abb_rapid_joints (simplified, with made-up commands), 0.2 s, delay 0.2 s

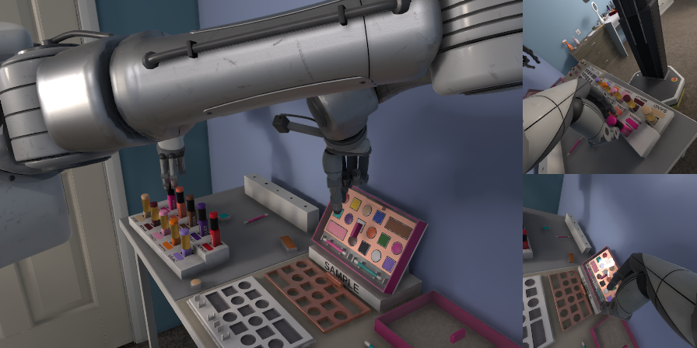R joints 86 86 -93 122 -110 40 -137, 524 -258 251, 0 0 -100, 92 39 -1, 14, tips 15 30 134, 17 72 136, 7 47 80, -11 43 71. L joints 56 65 -76 79 -56 74 72, 535 293 118, -1 1 -100, 52 86 0, 26, tips 15 -30 134, 26 -72 136, 7 -72 135, -11 -43 71. Torso joints 792. Camera -79 -683 614, 64 66 -39, 71 -71 -3
T_ROB_R: MoveAbsJ [85.7,86.4,-93.2,122.1,-110.0,40.4,-137.2], v10, fine, tool0;
T_ROB_R: g_MoveTo 13.6;
T_ROB_R: Set_thumb [15.1,29.5,134.0];
T_ROB_R: Set_index [16.5,71.9,135.6];
T_ROB_R: Set_middle [7.0,46.7,80.1];
T_ROB_R: Set_ring [-10.7,43.4,71.0];
T_ROB_L: MoveAbsJ [56.3,64.8,-76.3,78.9,-55.8,74.4,71.5], v10, fine, tool0;
T_ROB_L: g_MoveTo 25.7;
T_ROB_L: Set_thumb [15.1,-29.7,134.0];
T_ROB_L: Set_index [26.0,-71.5,135.7];
T_ROB_L: Set_middle [7.0,-71.6,135.1];
T_ROB_L: Set_ring [-10.6,-43.4,71.3];
Set_torso [791.6];

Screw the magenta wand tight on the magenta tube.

T_ROB_R: MoveAbsJ [85.7,86.3,-93.3,122.0,-110.1,40.4,-137.2], v10, fine, tool0;
T_ROB_R: g_MoveTo 13.4;
T_ROB_R: Set_thumb [14.6,29.2,134.0];
T_ROB_R: Set_index [16.1,71.3,135.6];
T_ROB_R: Set_middle [6.9,46.6,79.7];
T_ROB_R: Set_ring [-10.7,43.5,70.7];
T_ROB_L: MoveAbsJ [54.3,67.1,-75.1,81.6,-54.6,68.3,77.0], v60, fine, tool0;
T_ROB_L: g_MoveTo 25.5;
T_ROB_L: Set_thumb [15.0,-29.0,134.1];
T_ROB_L: Set_index [26.0,-72.1,135.7];
T_ROB_L: Set_middle [7.0,-71.5,135.1];
T_ROB_L: Set_ring [-10.6,-43.4,71.4];
